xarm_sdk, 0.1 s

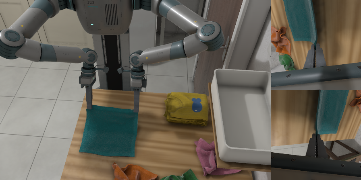R 509 -61 103, 46 -3 -89, 88 -6 47, 3. L 526 175 103, 46 -3 -89, -88 6 -47, 4. Base. Camera 1388 198 1184, -68 -2 -74, -2 100 -1
right.set_servo_cartesian([509.3, -60.5, 103.3, 152.3, -0.1, 86.3])
right.set_gripper_position(19)
left.set_servo_cartesian([525.7, 175.5, 103.2, -152.3, 0.0, -94.0])
left.set_gripper_position(26)
base.move(0.0, 0.0, 0.0)

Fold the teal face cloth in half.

right.set_servo_cartesian([519.9, -61.7, 107.8, 155.3, 0.2, 86.3])
right.set_gripper_position(16)
left.set_servo_cartesian([536.2, 175.2, 106.5, -155.4, 0.2, -94.0])
left.set_gripper_position(43)
